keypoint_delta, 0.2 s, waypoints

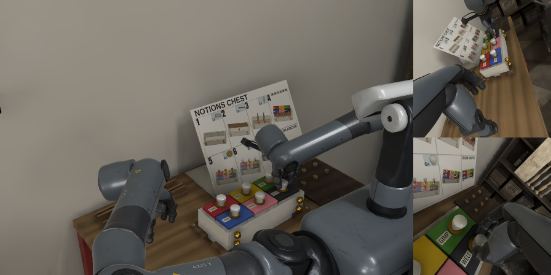R 226 819 1153, -1 100 1, 68 0 73, 21, tips 17 28 124, 25 66 124, 6 65 125, -14 42 57. L -112 728 845, 0 100 1, -43 0 -90, 66, tips 17 -6 124, 27 -88 125, 6 -88 125, -13 -40 67. Base. Camera 936, 0 50 87, 100 0 0

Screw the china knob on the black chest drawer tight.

R499500500511500512494500487t502508498i500497499m500497499r500499500 L500500500498500496502500504t500500500i501499500r500500500 B500500500
